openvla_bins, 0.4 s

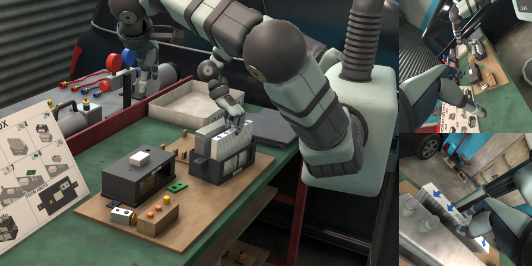R 107 -7 1741, -4 91 41, 80 28 -54, 8, tips 13 23 104, 13 51 106, 5 37 53, -9 36 47. L -102 -98 1096, -5 91 42, -12 41 -90, 81, tips 13 10 103, 18 -89 104, 3 -89 105, -11 -90 102. Camera 859, 6 -91 -41

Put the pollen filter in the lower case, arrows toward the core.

128 126 127 128 128 128 32 127 112 133 126 143 134 128 128 128 128 128 128 128 128 128 128 128 128 255 128 128 128 128 128 128 128 128 128 128 128 128
